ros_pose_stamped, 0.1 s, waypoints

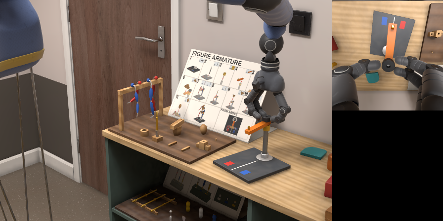R 764 -553 158, 0 0 -100, 20 98 0, 32, tips 0 -28 158, 15 26 161, -15 26 160. Base. Camera -769 -1289 825, 75 56 -35, 60 -80 -1
pose: {position: {x: 0.7640, y: -0.5531, z: 0.1582}, orientation: {x: 0.100, y: 0.995, z: -0.001, w: 0.000}}
gripper: {position: 0.0317}
thumb: {thumb_x: 0.0000, thumb_y: -0.0279, thumb_z: 0.1581}
index: {index_x: 0.0152, index_y: 0.0262, index_z: 0.1605}
middle: {middle_x: -0.0152, middle_y: 0.0265, middle_z: 0.1601}
base: {forward: 0.0000, left: 0.0000, turn_left: 0.000}

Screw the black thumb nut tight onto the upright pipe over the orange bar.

pose: {position: {x: 0.7661, y: -0.5528, z: 0.1586}, orientation: {x: -0.027, y: 1.000, z: 0.000, w: 0.000}}
gripper: {position: 0.0318}
thumb: {thumb_x: 0.0000, thumb_y: -0.0278, thumb_z: 0.1581}
index: {index_x: 0.0152, index_y: 0.0264, index_z: 0.1605}
middle: {middle_x: -0.0152, middle_y: 0.0262, middle_z: 0.1600}
